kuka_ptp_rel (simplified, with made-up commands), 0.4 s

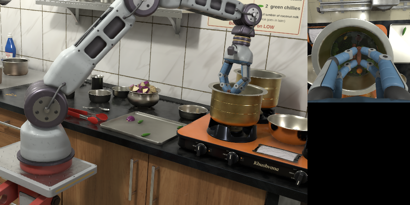R joints 41 35 66 -8 88 -129, 749 -423 222, -21 0 -98, 1 100 0, 6, tips 18 -10 147, 18 12 146, -18 11 146, -18 -11 146. Torso joints 336. Camera -476 -845 509, 83 49 -27, 53 -85 6

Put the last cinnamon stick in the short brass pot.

PTP_REL {A1 0.70, A2 1.83, A3 0.50, A4 -0.13, A5 -2.39, A6 -0.36}
GRIP(0.0)
